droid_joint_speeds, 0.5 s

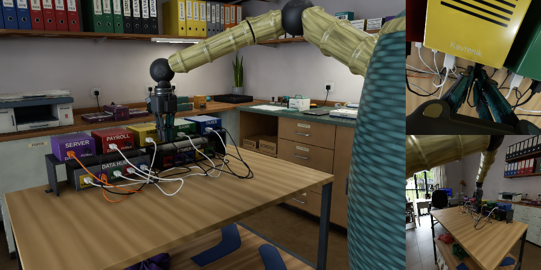R joints 125 33 41 86 -57 -68 53, 849 -270 147, 0 0 -100, -35 -94 0, 12. Torso joints 608. Base. Camera 132 565 398, 54 -81 -23, -84 -55 -2

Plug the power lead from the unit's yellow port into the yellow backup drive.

[-0.03, -0.02, 0.00, -0.07, 0.02, -0.01, -0.04, 1.00, 0.000, 0.000, 0.000, 0.000]
